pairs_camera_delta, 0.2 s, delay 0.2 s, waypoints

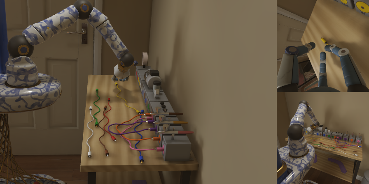R -113 -81 1892, -22 33 92, 8 94 -32, 24, tips 0 -32 146, 12 7 147, -12 7 146. Base. Camera 660, 6 -93 -35

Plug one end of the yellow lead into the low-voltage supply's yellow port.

position x=-8 y=+0 z=+28 rotation rx=+0.2 ry=-3.7 rz=-1.4 grip=+1 thumb thumb_x=+0 thumb_y=+0 thumb_z=-1 index index_x=+0 index_y=+0 index_z=+0 middle middle_x=-1 middle_y=+0 middle_z=+0 | base forward=+0 left=+0 turn_left=+0.0
